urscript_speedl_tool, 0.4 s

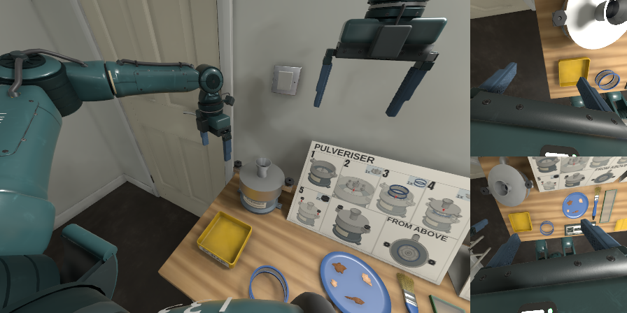R 218 107 304, 0 100 0, 92 0 -38, 110. L -63 304 447, 2 100 -1, 65 -2 -76, 110. Base. Camera 563, 0 60 80, 100 0 0

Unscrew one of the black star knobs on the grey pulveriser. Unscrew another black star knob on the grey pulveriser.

speedl(in_tool([0.000, 0.000, 0.000, 0.00, 0.00, 0.00]), a=5) # right
rq_move(0) # right
speedl(in_tool([0.002, -0.007, -0.004, 0.05, -0.01, 0.00]), a=5) # left
rq_move(0) # left
set_base([0.000, 0.000, 0.000])
